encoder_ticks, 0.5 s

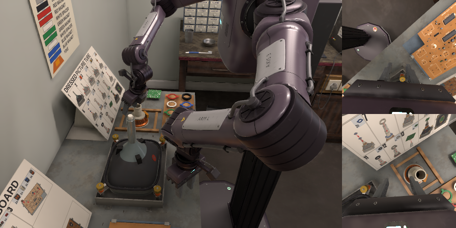R joints 65 32 -103 92 -64 -44 0, 464 -162 135, 31 -20 -93, -54 -84 0, 58. L joints 76 74 -125 126 -49 -29 -97, 253 282 160, 0 -1 -100, 76 66 0, 38. Torso joints 881. Base. Camera 322 775 834, -3 -79 -61, -100 3 2
2783,2414,877,3099,1323,1547,2045,58,2918,2890,621,3481,1490,1715,943,38,881,0,0,2048

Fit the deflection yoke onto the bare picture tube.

2923,2637,571,3258,1879,1673,1248,58,2916,2888,620,3478,1492,1715,942,38,882,0,0,2048
